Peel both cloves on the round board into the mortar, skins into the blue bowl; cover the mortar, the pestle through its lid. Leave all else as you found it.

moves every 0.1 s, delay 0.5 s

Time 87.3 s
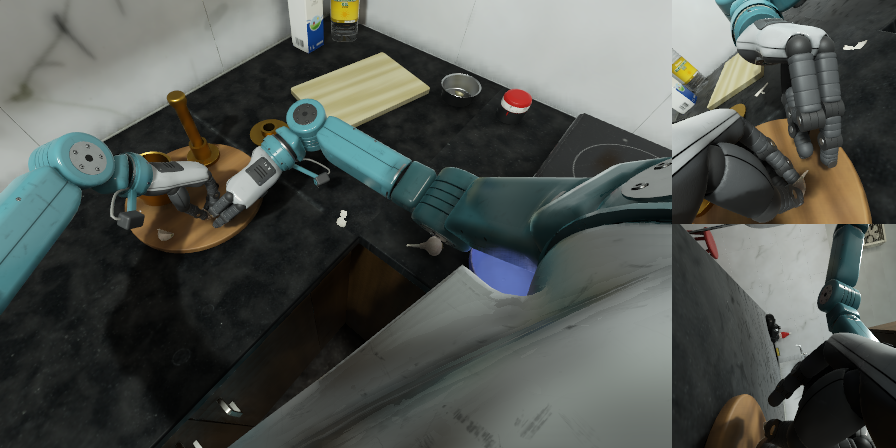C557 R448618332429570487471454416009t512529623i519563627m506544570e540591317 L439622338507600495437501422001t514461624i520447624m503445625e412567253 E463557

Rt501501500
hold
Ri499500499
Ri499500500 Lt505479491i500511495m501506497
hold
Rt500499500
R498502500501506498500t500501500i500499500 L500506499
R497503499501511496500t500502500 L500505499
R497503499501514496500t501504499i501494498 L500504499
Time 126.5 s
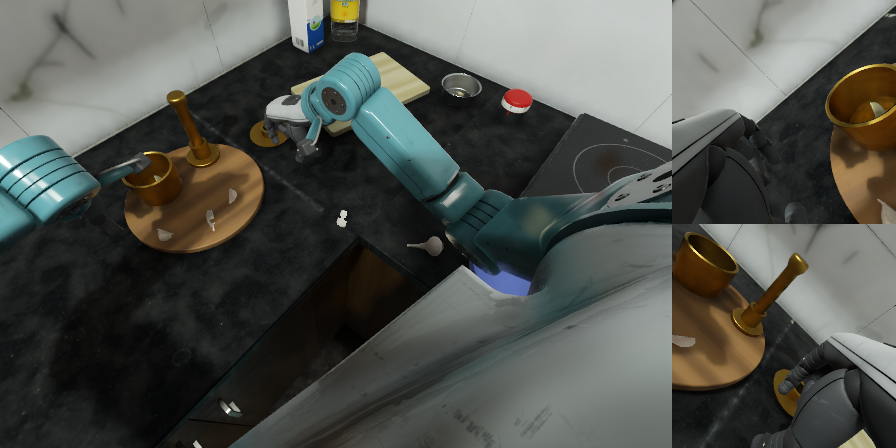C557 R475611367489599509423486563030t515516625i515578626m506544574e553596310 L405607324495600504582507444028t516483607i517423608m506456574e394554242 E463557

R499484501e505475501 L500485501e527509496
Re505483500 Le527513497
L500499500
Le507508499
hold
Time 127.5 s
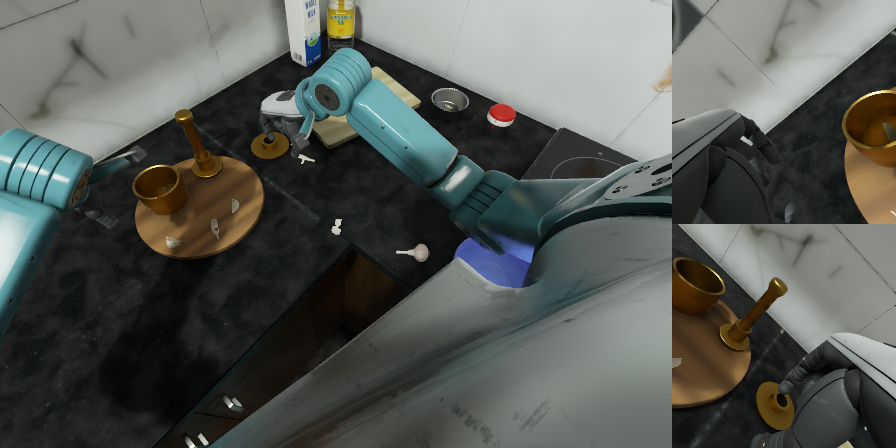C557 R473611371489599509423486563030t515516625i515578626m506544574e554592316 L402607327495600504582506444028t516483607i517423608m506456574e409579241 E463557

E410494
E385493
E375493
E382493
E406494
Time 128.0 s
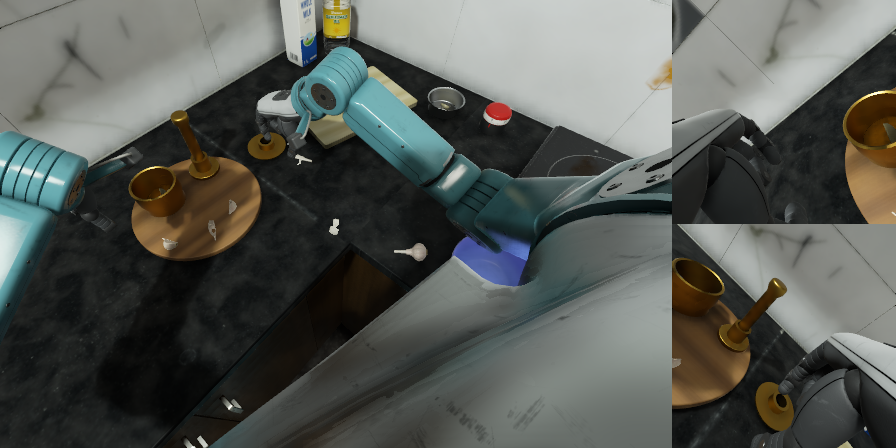C557 R465611369488599508420486558030t515516625i515578626m506544574e549592319 L397607321494600504585507448028t516483607i517423608m506456574e408579236 E460557

E441496
hold
hold
hold
hold
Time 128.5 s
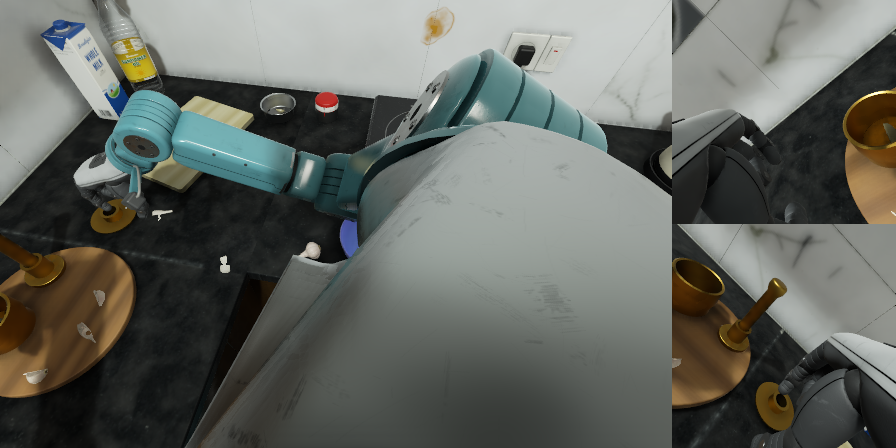C554 R394611326486599500401486503030t515516625i515578626m506544574e492593332 L365608248493600500600507506028t516483607i517423608m506456574e422580184 E426555

hold
hold
E501500
E515501
E543503
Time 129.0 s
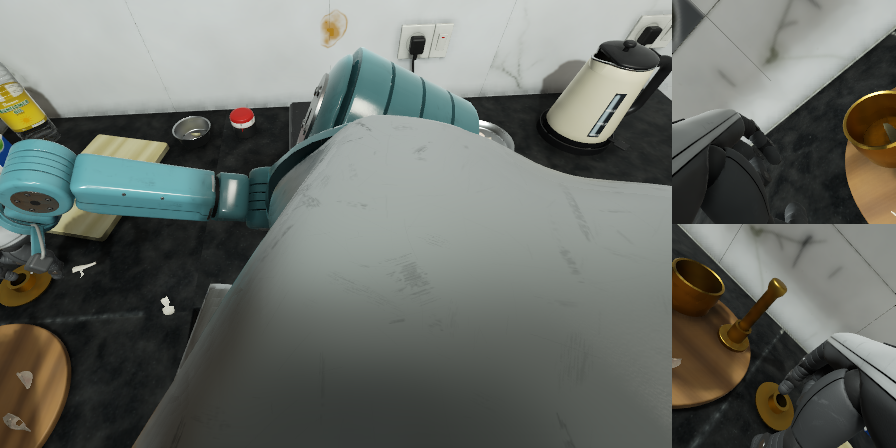C554 R381612309486599498402486488030t515516625i515578626m506544574e477593330 L364608227493600499598507521028t516483607i517423608m506456574e431580173 E417554

E577505
E606507
E623508
E623508
E606506
E574504
hold
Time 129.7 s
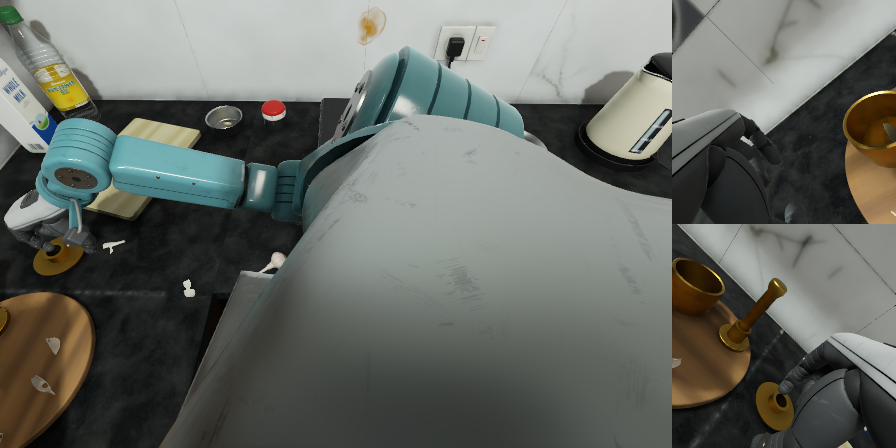C554 R394611326486599500401486503030t515516625i515578626m506544574e492593332 L365608248493600500600507506028t516483607i517423608m506456574e422580184 E426555

hold
hold
hold
hold
hold
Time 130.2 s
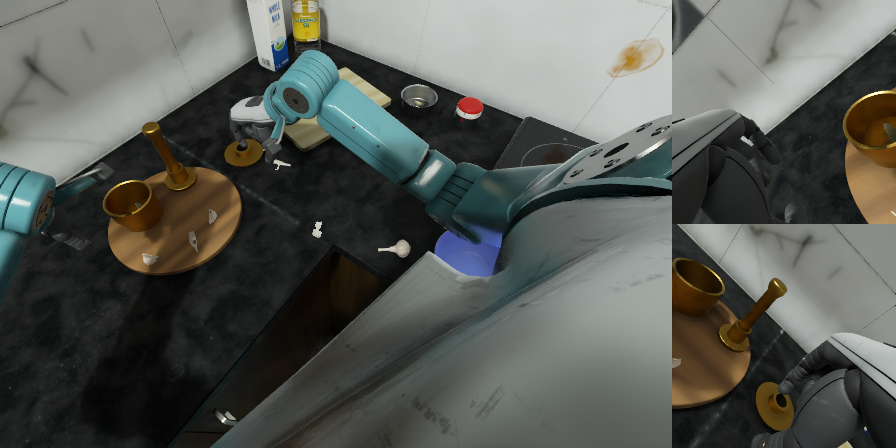C557 R465611369488599508420486558030t515516625i515578626m506544574e549592319 L397607321494600504586507449028t516483607i517423608m506456574e408579236 E460557

hold
L506508500500496499500
L512517501499491498500
L518527502499486498500
L521532503499482498500
L523535503499481498500e529504516
L523534502499482498500e524497517
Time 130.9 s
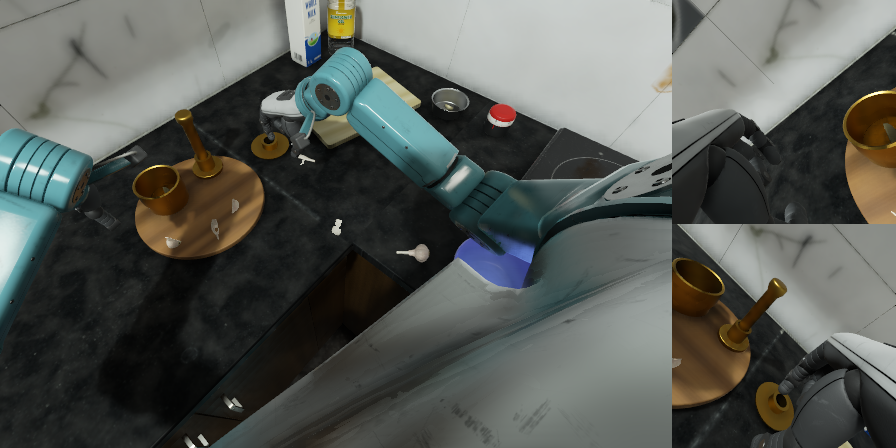C557 R473611371489599509423486563030t515516625i515578626m506544574e554592316 L402607327495600504582507444028t516483607i517423608m506456574e409579241 E463557

L519529502499485498500e518494515
L515521502499488498500e513493513
L508512501e507496508
L503504500500498499500
hold
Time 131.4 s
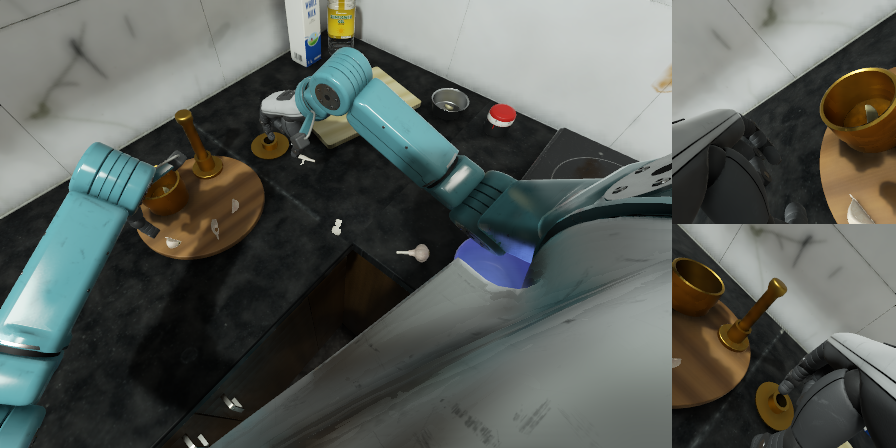C557 R473611371489599509423486563030t515516625i515578626m506544574e554592316 L412623328498600501595502469028t516483607i517423608m506456574e423582249 E463557

L500500500500500500500
hold
hold
L500505503500499500500t500499500i500501500e501496504
L501510506t500498500i500502500e504492509
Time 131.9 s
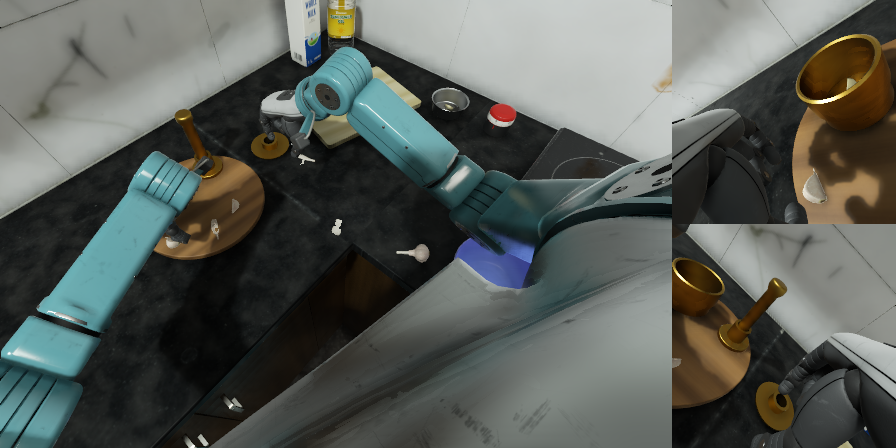C557 R473611371489599509423486563030t515516625i515578626m506544574e554592316 L418630328500600500599500483028t516483607i517423608m506456574e426580252 E463557

L502514508500498500500t500495499i500505499m500500499e506490510
L502514507t500499500i500501500m500500501e507490510
L501513504m500500501e506493507
L500511502t500501500e504497504
L500507500e502499502
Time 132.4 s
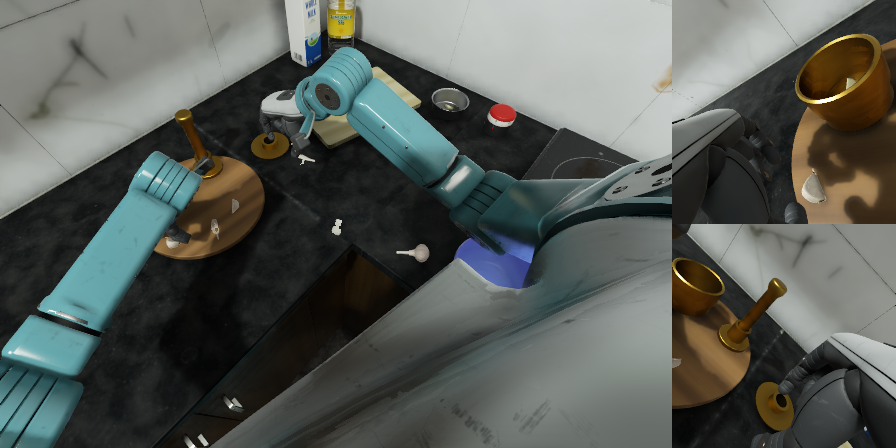C557 R473611371489599509423486563030t515516625i515578626m506544574e554592316 L418632329500600500599500484027t516482607i517424608m506456574e427578254 E463557

L500503500
Lm500500499
hold
hold
L500501500500499500500
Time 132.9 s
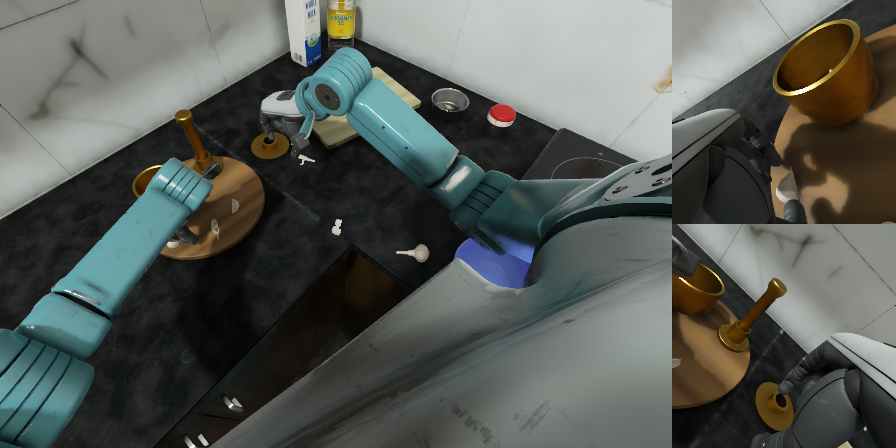C557 R473611371489599509423485563030t515516625i515578626m506544574e554592316 L418638332500600500599500485025t516481606i517426608m506456575e430575257 E463557

L500504499
L500505499
L500506500e499498502
L500505500e499497503
L500500500e501502499
hold
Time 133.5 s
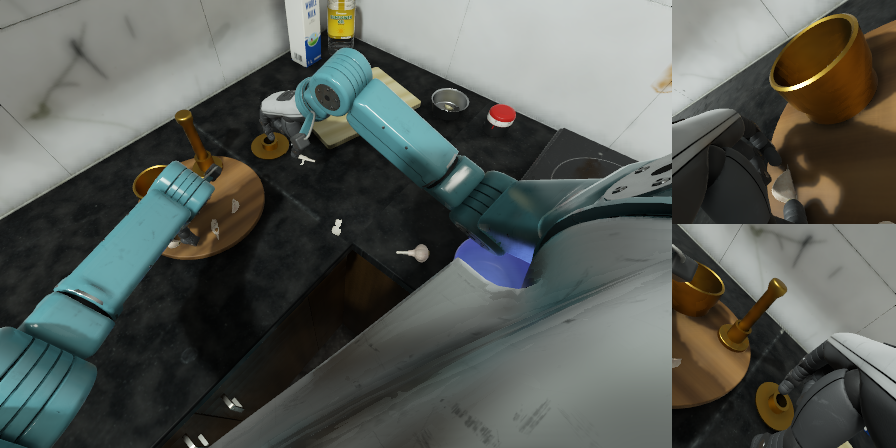C557 R473611371489599509423486563030t515516625i515578626m506544574e554592316 L418639332500600500599500486025t516481606i517425608m506456574e430575257 E463557

hold
hold
hold
Li499500500
hold
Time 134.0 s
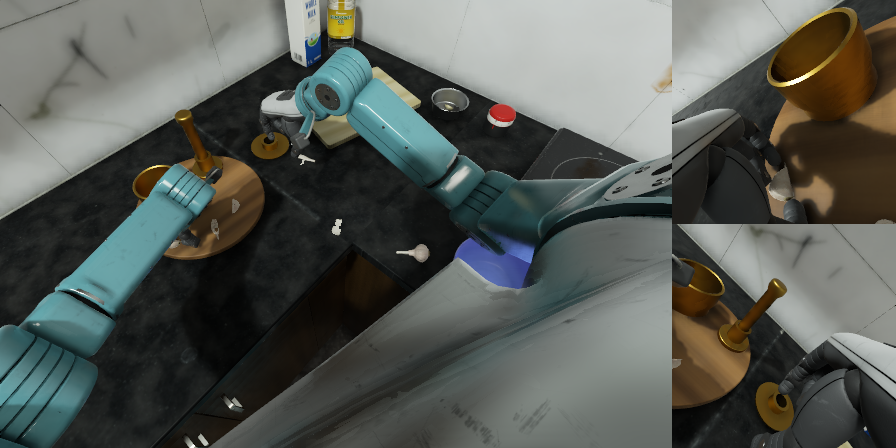C557 R473611371489599509423485563030t515516625i515578626m506544574e554592316 L418640331500600500599500486025t516481606i517425607m506456574e430575257 E463557

hold
hold
hold
hold
Li500500501
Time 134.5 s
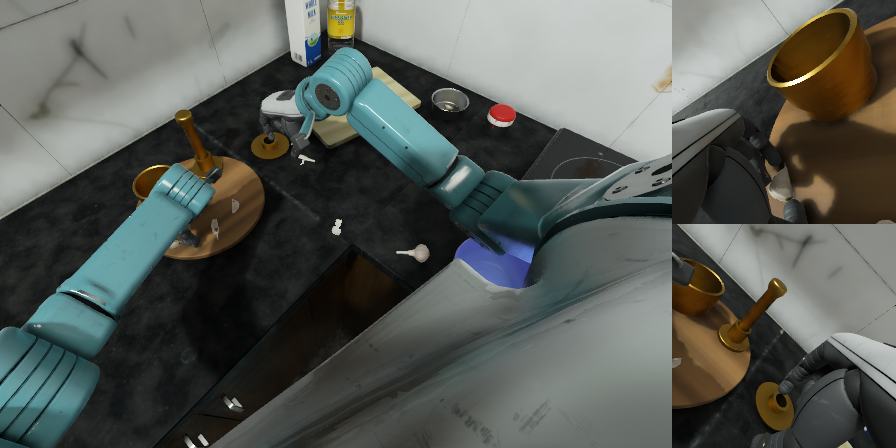C557 R473611371489599509423486563030t515516625i515578626m506544574e554592316 L418640331500600500599500486025t516481606i516426607m506456574e431575257 E463557

hold
hold
hold
hold
hold
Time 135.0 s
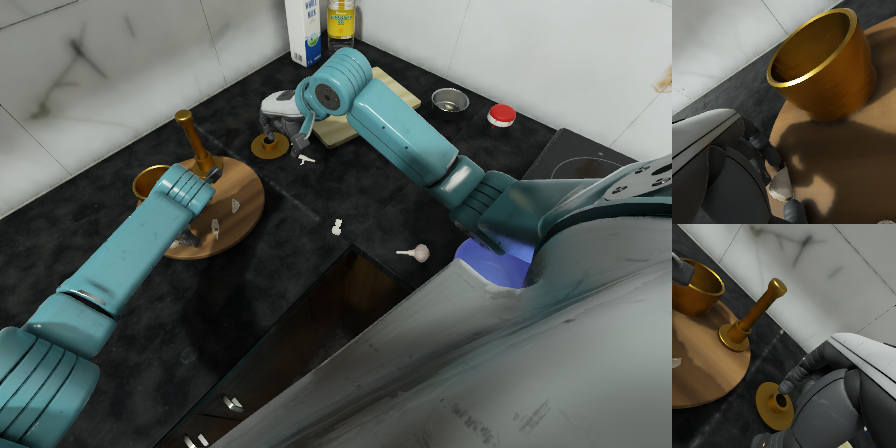C557 R473611371489599509423486563030t515516625i515578626m506544574e554592316 L418640331500600500599500486025t516481606i516426607m506456574e431575257 E463557

hold
hold
hold
Li500501500
Lt500496500i500505500
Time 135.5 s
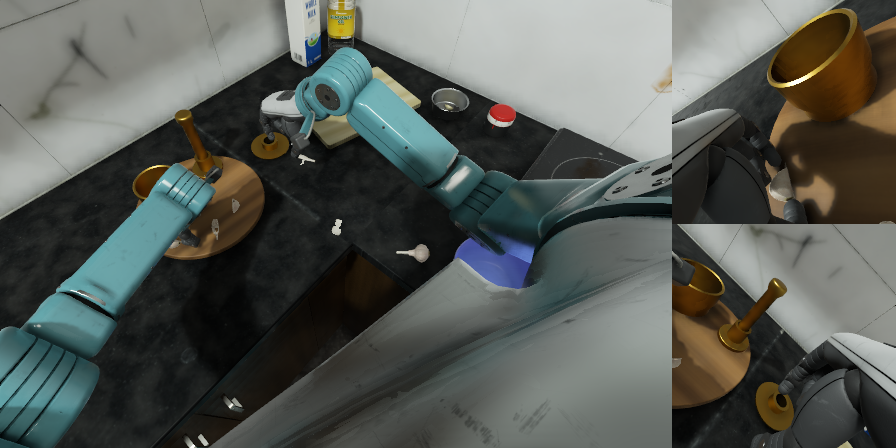C557 R473611371489599509423486563030t515516625i515578626m506544574e554592316 L418640331500600500599500486025t516481606i516426608m506456574e431575257 E463557

hold
Li501505500
Li501505500
Lt501497500i501505500
Lt501497500i501505500
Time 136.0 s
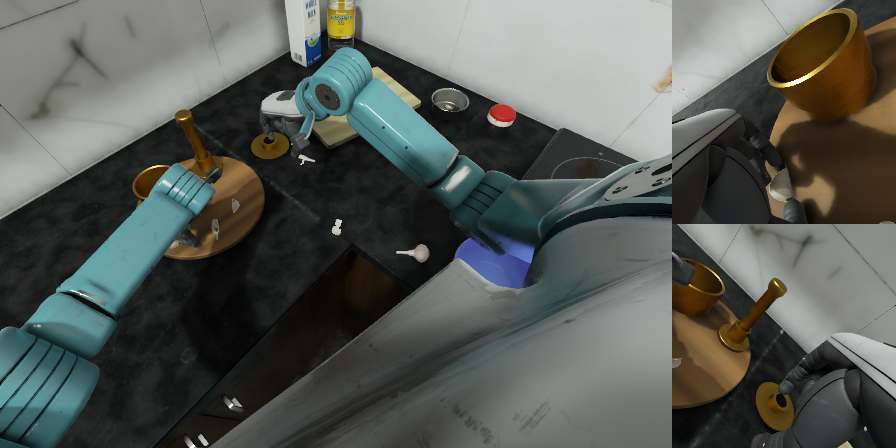C557 R473611371489599509423486563030t515516625i515578626m506544574e554592316 L418640331500600500599500486023t516480606i516427608m506456574e431575257 E463557

Lt500497500i500505500
Lt500497500i500505500
Lt500500499i500501499
Lt500499499i500501499m500500497
hold
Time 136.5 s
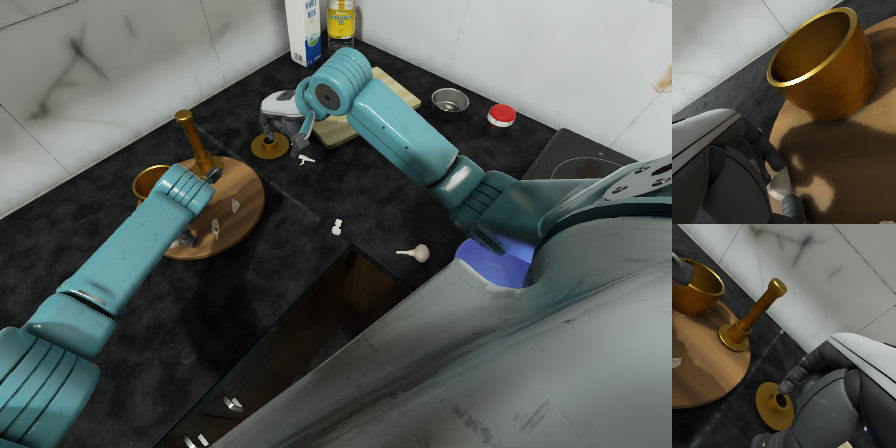C557 R473611371489599509423486563030t515516625i515578626m506544574e554592316 L418640331500600500599500486014t517475606i518435608m506456574e431575257 E463557

Lt500497499i500503499m500500497
Lm500500497
hold
hold
L500499500m500500498
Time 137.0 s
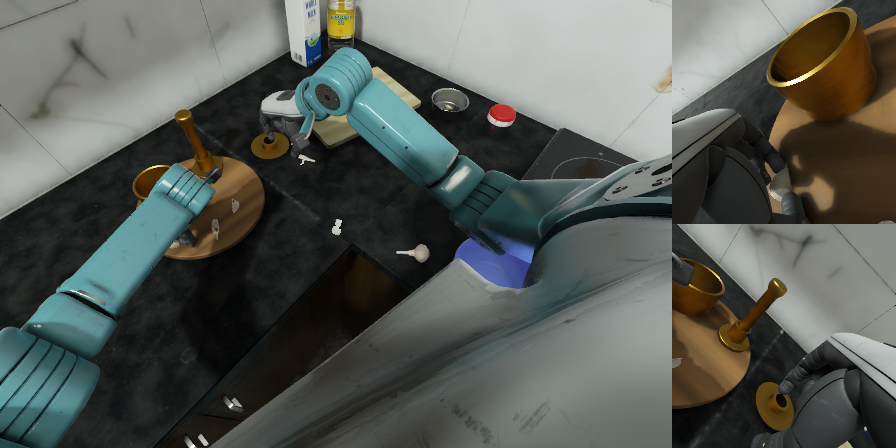C557 R473611371489599509423486563030t515516625i515578626m506544574e554592316 L418640331500600500599500486013t517474606i518436607m506456572e431575257 E463557

L500497500501500501500
L500495500508499500500e483503491
L501495499515499500500e472507482
L501496497521498499500e470514475
L503498497524498498500e476518471
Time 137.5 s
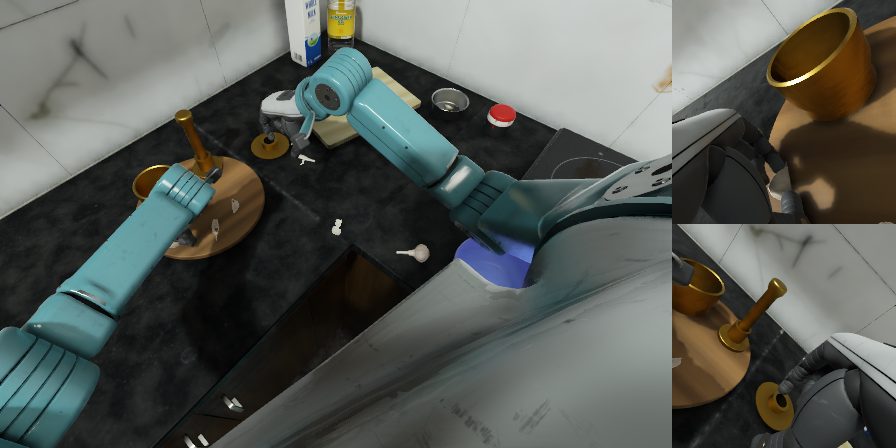C557 R473611371489599509423486563030t515516625i515578626m506544574e554592316 L418640331500600500599500486012t517473606i518436608m506456568e431575257 E463557

L504498498526498498500
L504498499526498499500
L504499499526498499500
L504500499526498499500
L503500499527498499500
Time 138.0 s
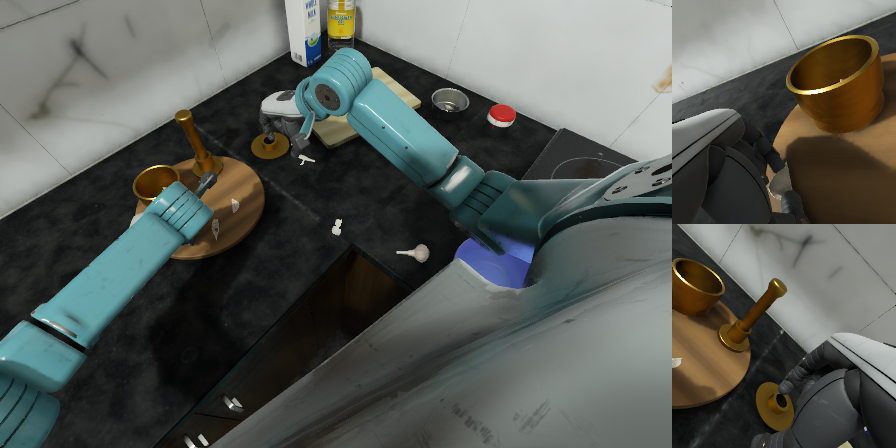C557 R473611371489599509423486563030t515516625i515578626m506544574e554592316 L419638332500597523599503489012t517473606i518436608m506456567e422579251 E463557

L503500499527498499500e501513482
L504500499526498499500
L504501500525498499500e515517484
L503501500521498499500e520518486
L503500500516498499500e522517487
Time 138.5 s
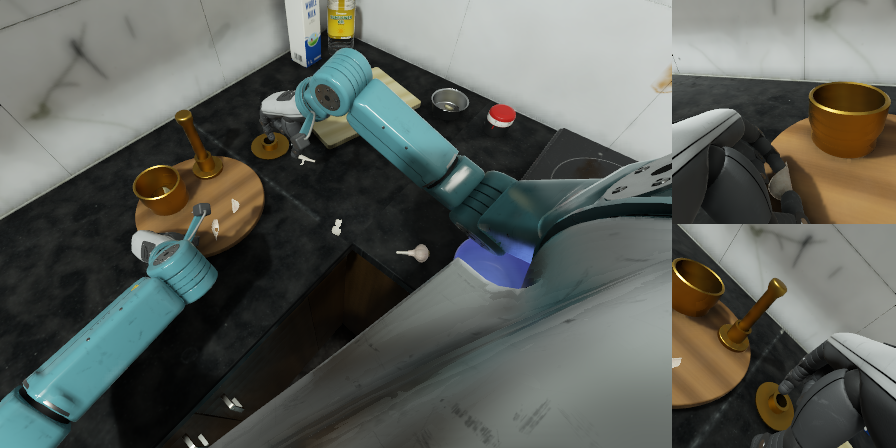C557 R473611371489599509423486563030t515516625i515578626m506544574e554592316 L421637333501576565600504494012t517473606i518436608m506456567e416588237 E463557

L504497503515499499500e534520485
L503499503513499499500e552524480
L501502500508499500500e556519483
L499506497e547511489
L498505497e527504495
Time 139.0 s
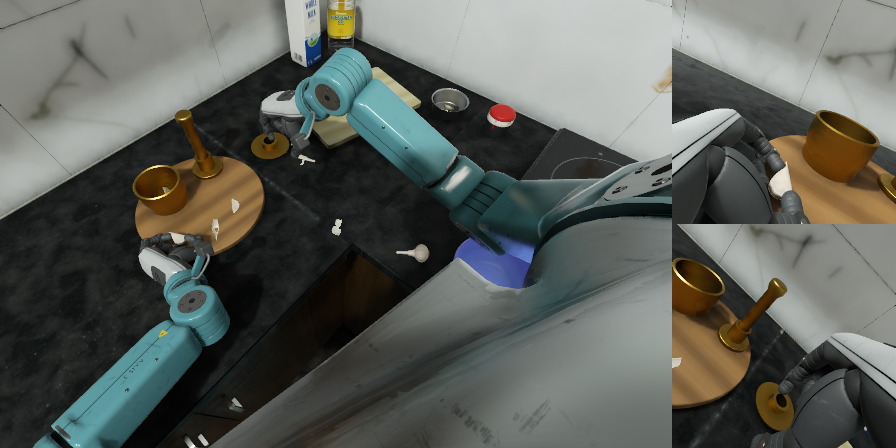C557 R473611371489599509423486563030t515516625i515578626m506544574e554592316 L423636334499543590600504499012t517473606i518436608m506456567e421596228 E463557

Le510501498
hold
hold
hold
Lt500499500i500502500
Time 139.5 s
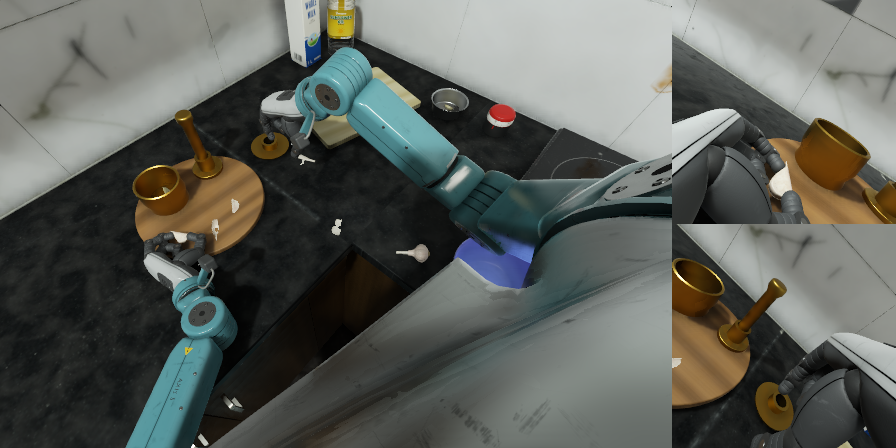C557 R473611371489599509423486563030t515516625i515578626m506544574e554592316 L423636334499530596600503501012t517473606i518436608m506456567e445605220 E463557

Lt500501500i500499500
hold
Lt500502500i500498500
Lt500503500i500498500
Lt499505500i499494500m500500502
Lt499505500i499493500m500500504
Lt500503500m500500505
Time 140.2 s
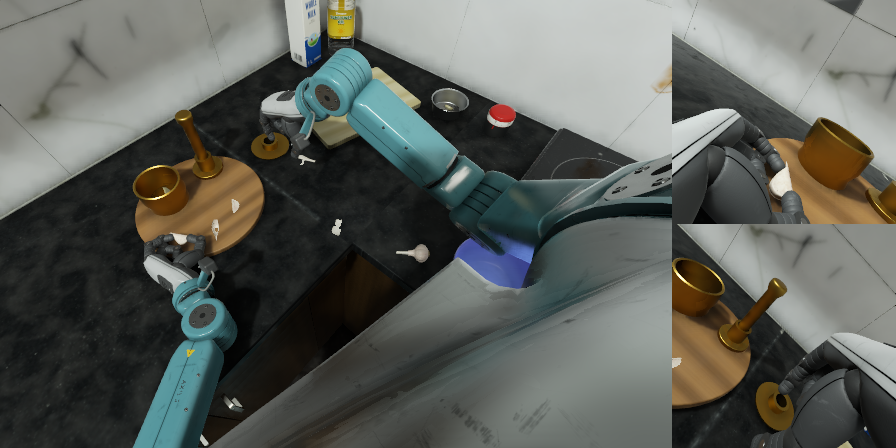C557 R473611371489599509423486563030t515516625i515578626m506544574e554592316 L423636334498529596600503501013t517473607i517435608m506456567e445605220 E463557

Lm500500504
Lm500500503
hold
hold
hold
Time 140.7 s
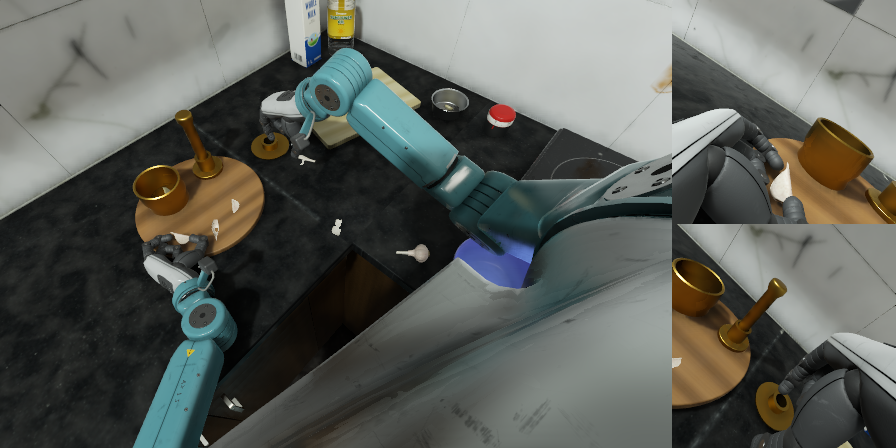C557 R473611371489599509423486563030t515516625i515578626m506544574e554592316 L423636334498529596600503501022t516479607i517428608m506457570e445605220 E463557

hold
L500499496
L500497491e491503489
L500491487497503502500e485504481
L498483486493509505500
L495479486488515508500
L490480486484521510500
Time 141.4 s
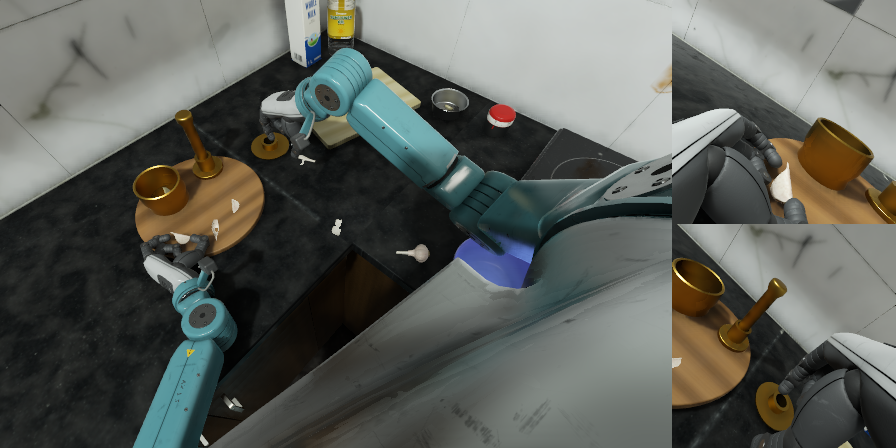C557 R473611371489599509423486563030t515516625i515578626m506544574e554592316 L423636333498529596600503501023t517480606i516427608m506457574e445606219 E463557

L486483488481524512500
L484487491480526513500
L484491492479526513500
L483494491479526513500
L482495491479525513500
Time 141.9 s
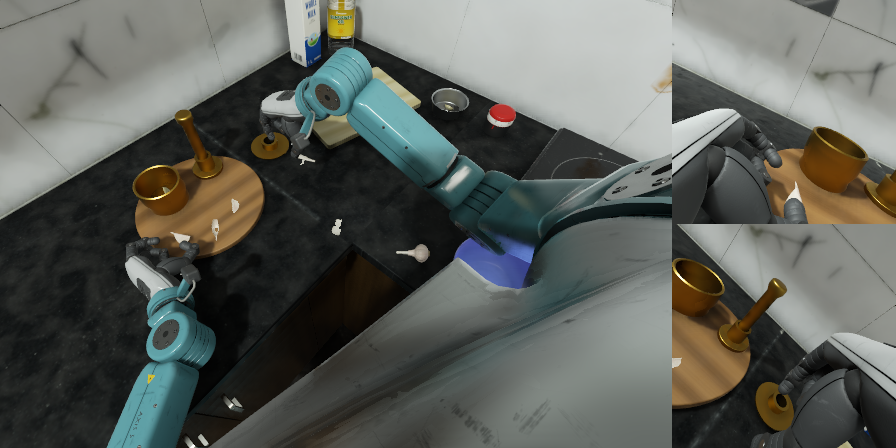C557 R473611371488599509423485563030t515516625i515578626m506544574e554592316 L421629326512545589597511481023t517480606i516427608m506457574e432606207 E463557

L482495492479525513500
L483495493480523512500
L485495493482521510500e470453518
L490497495487514507500e481466514
L495498498494507503500e492484507
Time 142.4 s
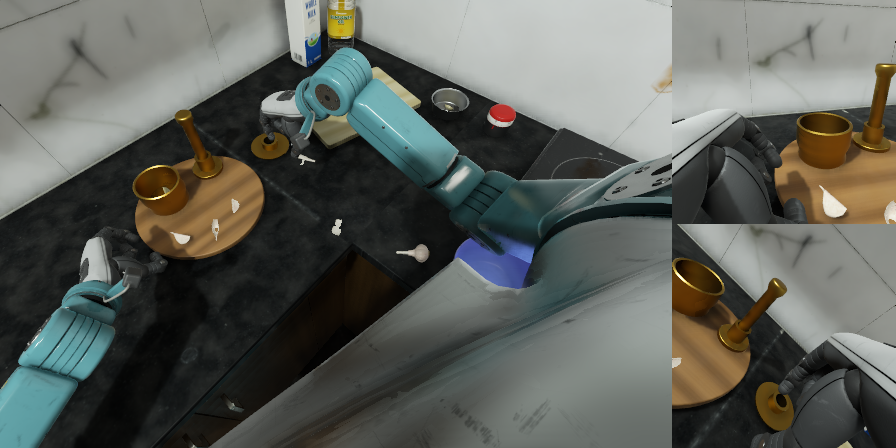C557 R473611371489599509423485563030t515516625i515578626m506544574e554592316 L414625320531577556574517435023t517480606i516427608m506457574e399588207 E463557

Le499497502
L500500501500500500500
hold
L500500500
Li500499500
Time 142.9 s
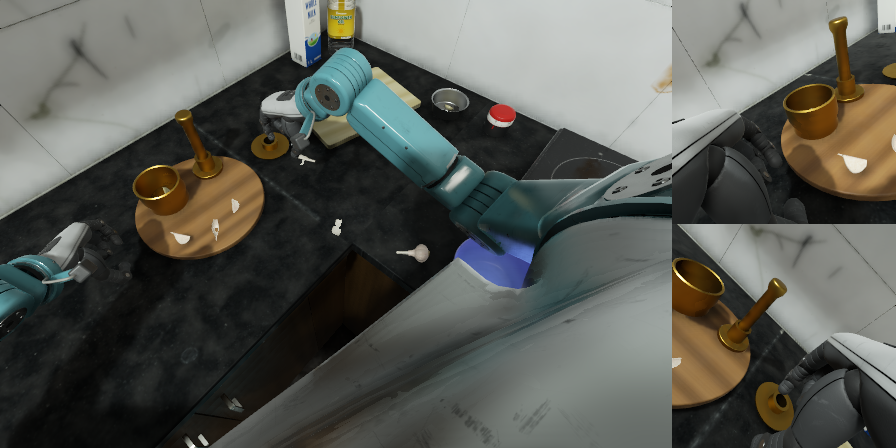C557 R473611371489599509423486563030t515516625i515578626m506544574e554592316 L408624316530592525549507413023t517480606i516427608m506457574e385569213 E463557

Lt500502505i499496506
Lt502511514i498485515
Lt502522516i499475515
Lt498528510i500477508
Lt498521503i501487501
Lt498510500i501494499
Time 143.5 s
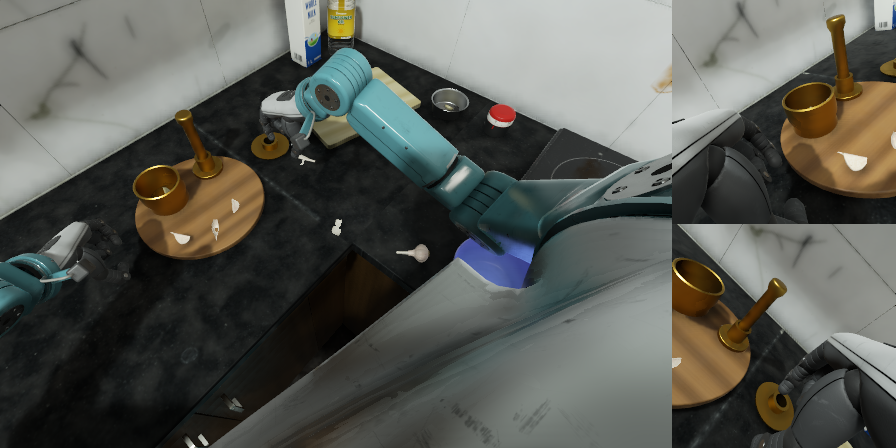C557 R473611371489599509423486563030t515516625i515578626m506544574e554592316 L408624316530592525549507413023t517480607i516426609m506457574e385569213 E463557

Lt499504499
hold
Lt499501500
Rt500499500i500502500m500499501
Rt500494501i501509501m500500512
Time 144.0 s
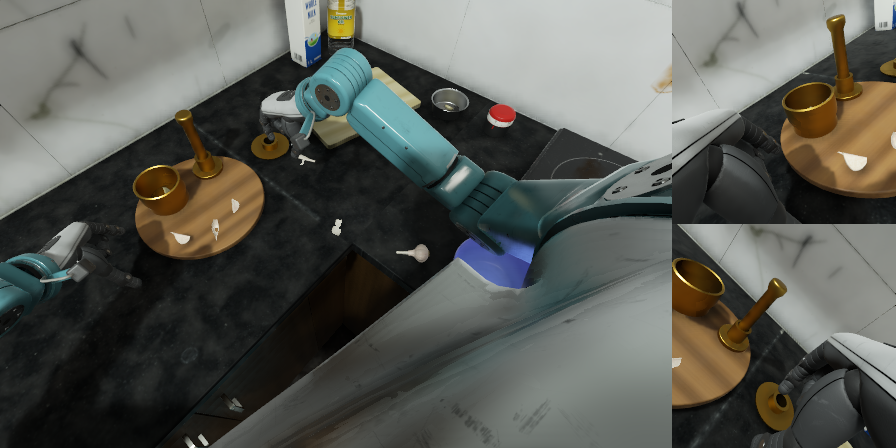C557 R473611371489599509423486563030t515516625i515578626m506544574e554592316 L408624316530592525549507413069t516511623i515397625m506457574e385569213 E463557

Rt500484501i503518501m498514535
Rt500477499i505523499m498537546
Rt500479497i505518497m498557535
Rm500548515
Rm500528502
hold
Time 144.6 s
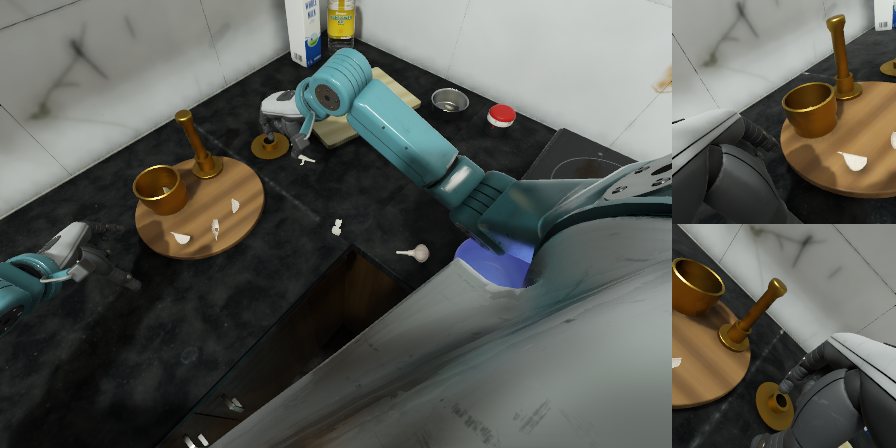C557 R473611371489599509423486563033t515514625i515581626m506543578e554592316 L408624316530592525549507413072t515513623i516395624m506457574e385569213 E463557

hold
R490503491497506501500t500508502i500498501m500497500 Lt500495502i500502501
R479506482495512501500t500514502i500492501m500491500 Lt500490502i500508502
R473507476494516501500t500516501i500489501m500488500 Lt500488501i500511501
R472506476493517502500t500512500i500487500m500488500 Lt500489500i500512501
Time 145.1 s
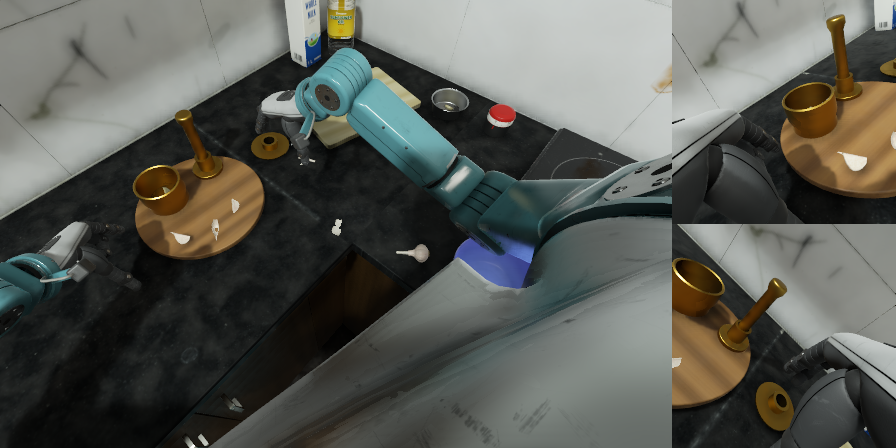C557 R473611371489599509423486563096t515488623i521606624m504605626e554592316 L408624316530592525549507413072t515512623i516395624m506457574e385569213 E463557

R473507476493517502500t500510500i500489500m500488500 Lt500491500i500511500
R473508476493516501500t500512500i500488500m500488500e471505488 Lt500490500i500511500
R473508475493516501500t500513500i500488500m500488500e476500495 Lt500489500i500511500
R473507475493517502500t500511500i500489500m500488500e479496500 Lt500490500i500511500
R473507476493517502500t500509500i500488500m500488500e479494502 Lt500491500i500511500
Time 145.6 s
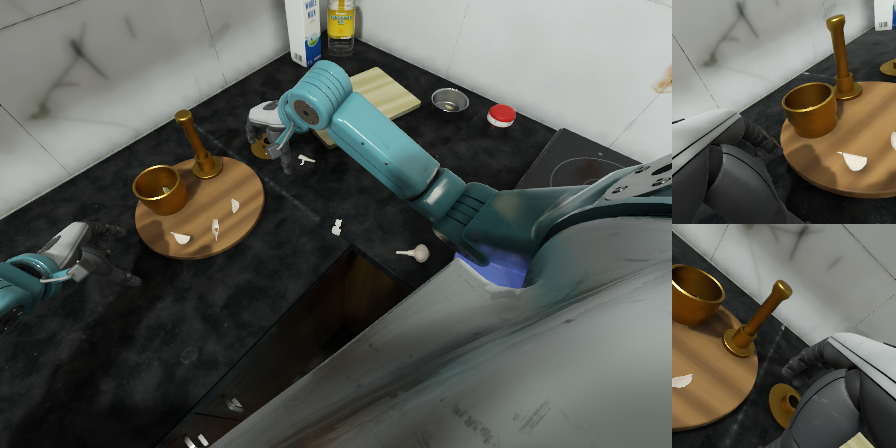C557 R465613363488599504436490576078t515503625i521595626m504595625e543597310 L408624316530592525549507413055t515501625i516405626m506457574e385569213 E463557

R473508476493517502500t500509500i500488500m500488500e478492502 L500500501501501500500t500491500i500512500
R473508476493517502500t500503500i500495500m500496500e476491501 L501502505503506502500t500491500i500513500
R473508476493516502500t501513497i500491498m500495499e474491499 L502505509506511504500t500490500i500506500
R473508476493516502500t500501500i500497500m500497500e471493492 L502506512508514504500t500489500i500506500
R474508477493516502500t500504499i500497499m500498499e470495486 L502506513508514504500t501487497i502515496m500500499
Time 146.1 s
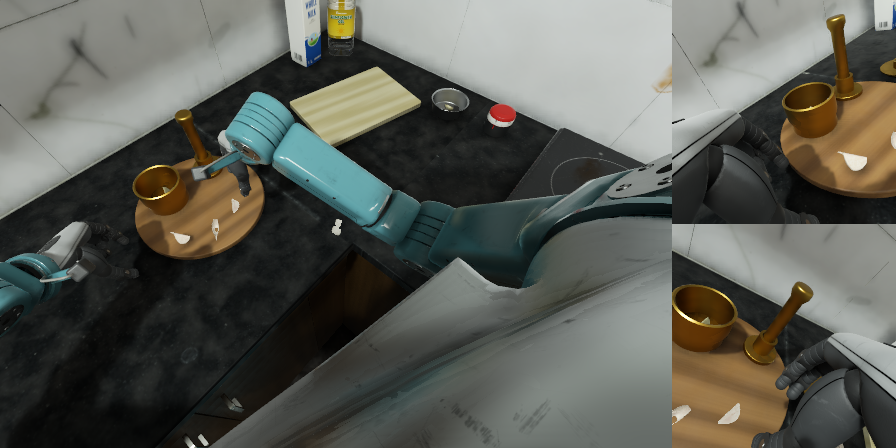C557 R450617350485599494461499592042t515519625i521577626m504576625e530597307 L408624316530592525549507413031t515486625i516423626m506457574e385569213 E463557

R478508482494512501500t502522492i499485495m501491497e476494490 L502505513508514504500t500498499i500503499m500500501
R483508489496508501500t500500501i500500501m500498500e484492498 L503506512508515505500t499500500i499498500m500500501
R487508494498504501500t501507498i500496499m500497499e489492502 L502506513509515505500t499502501
R489508498499502500500t499488504i501507503m500503502e492494502 L502506513509514504500
R490509499500501500500e493495503 L502506513508514504500
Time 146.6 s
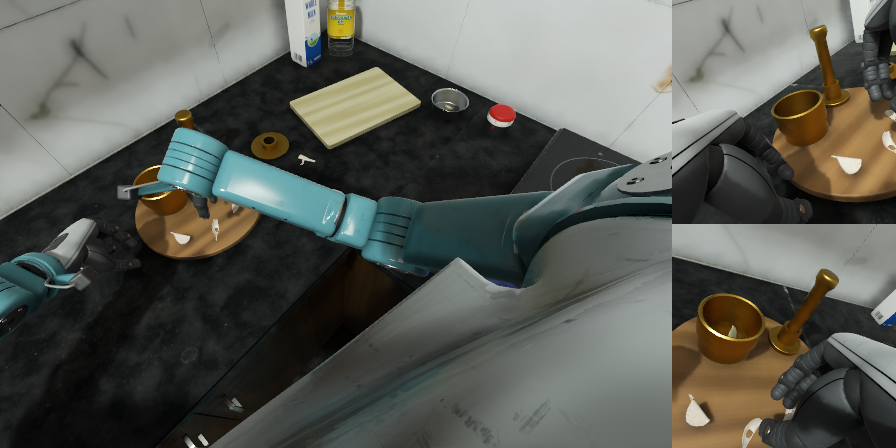C557 R437621339480597488487510599020t515530623i521564625m504567625e519593306 L409625319530591527537515408012t515473625i516435626m506457574e386569215 E463557

R491509500e494495503 L500505513508514505500
R495506501i500502500 L499504512508513505500
Rt500499500 L501505510507513504500
L502504506504509502500
hold
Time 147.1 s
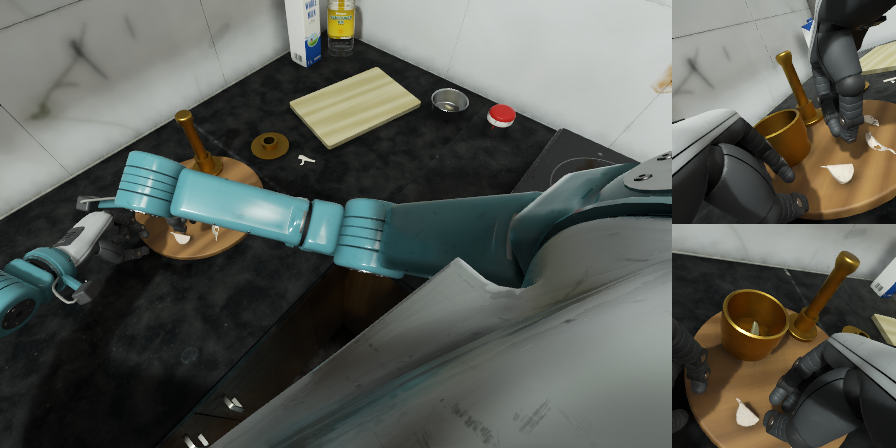C557 R428626333477596484501516599013t515535623i521561625m504563625e510589305 L410629327531589534508533406006t515469624i515439625m506456575e386558228 E463557

hold
hold
R496504500500500501500t500501500i500499500m500499500
R493509499e497497501
R494511498500500501500e498496503
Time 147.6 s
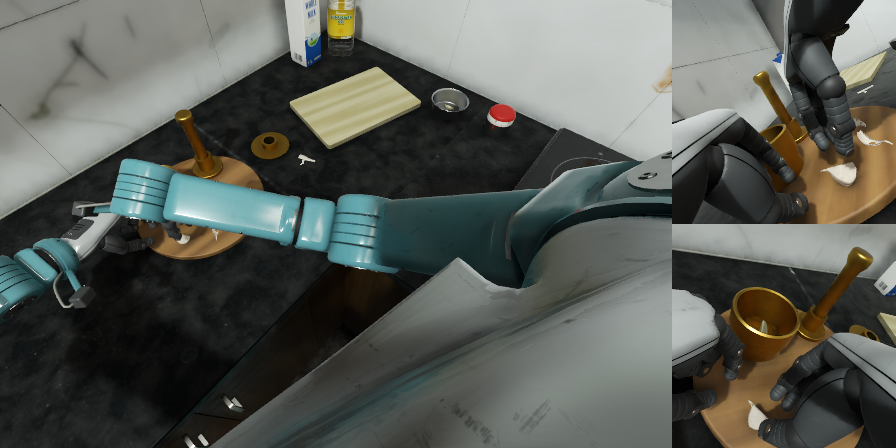C557 R426628333477596485501516599020t515529625i521564625m504564625e509588305 L410630332532587537487543411006t515469624i515439625m506456575e390553240 E463557

R497510499e500497504
R499510500e501499503
R500510501e501499503
R500506500e501499502
R500502500
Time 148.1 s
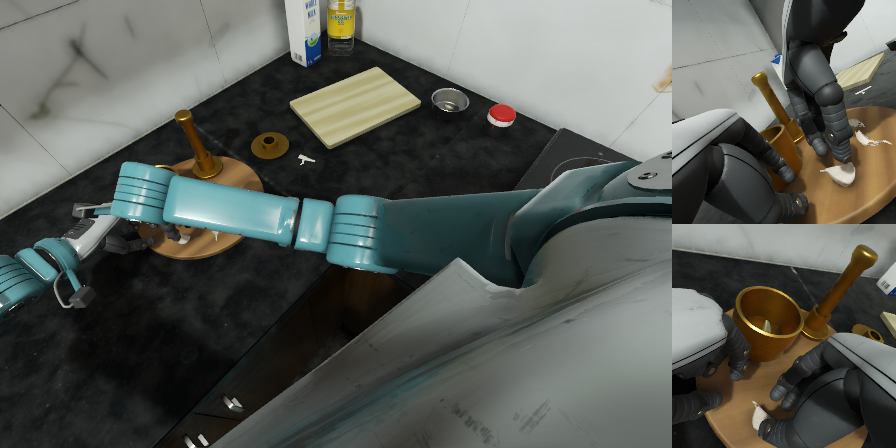C557 R424629332476596485501516599019t515530625i521564625m504564625e508588305 L411631332532587537487543411006t515469624i515439625m506456575e391553240 E463557

hold
hold
hold
Rt500505500i500495500m500495500
hold
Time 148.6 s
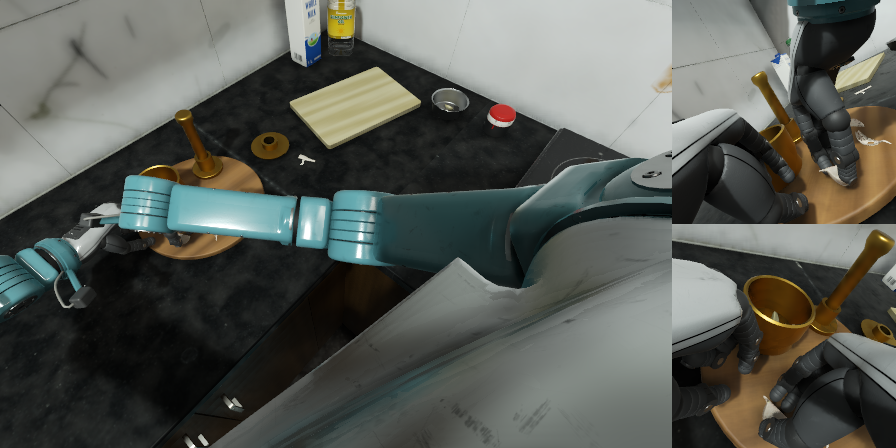C557 R423634332475596485501516599018t515530625i521563625m504563625e508587307 L411631332532587537487543411006t515469624i515439625m506456575e391553240 E463557

Rt500505500i500495500m500495500
Rt500505500i500495500m500495500
Rt500505500i500495500m500495500
Rt500502499i500499499m500499499
Rt500506497i499497498m500499498
Rt501511496i499494497m500498498
Rt501512496i499493498m500497499
